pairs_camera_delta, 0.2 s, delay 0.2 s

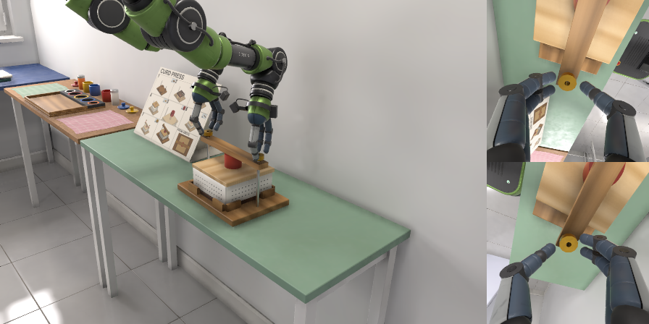R 42 -29 1199, 0 90 44, 34 -41 84, 37, tips 0 -28 145, 12 26 146, -12 26 147. L -110 -106 1376, 2 90 43, -65 34 -68, 36, tips 0 27 145, 12 -26 146, -12 -27 146. Base. Camera 631, 1 -92 -39

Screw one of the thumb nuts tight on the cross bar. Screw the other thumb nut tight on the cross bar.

R: position x=-1 y=-1 z=-2 rotation rx=-0.1 ry=-53.9 rz=-23.3 grip=+1 thumb thumb_x=+0 thumb_y=-1 thumb_z=+0 index index_x=+0 index_y=+0 index_z=+0 middle middle_x=+0 middle_y=+0 middle_z=+0 | L: position x=-1 y=-1 z=-2 rotation rx=-0.2 ry=-54.6 rz=-22.8 grip=+1 thumb thumb_x=+0 thumb_y=+1 thumb_z=+1 index index_x=+0 index_y=+0 index_z=+0 middle middle_x=+0 middle_y=+1 middle_z=+0
